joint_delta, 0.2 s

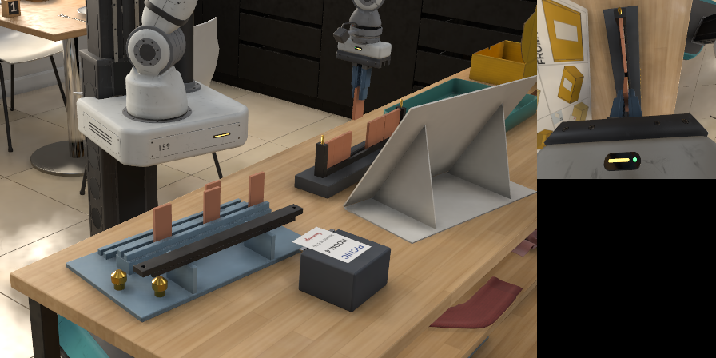R joints -42 20 109 -1 52 -65, 421 319 190, 0 -1 -100, -96 -29 0, 6. Torso joints 481. Base. Camera 1706 -864 732, -74 54 -40, 58 82 4

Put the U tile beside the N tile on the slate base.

R499510515499471502494 B500500500
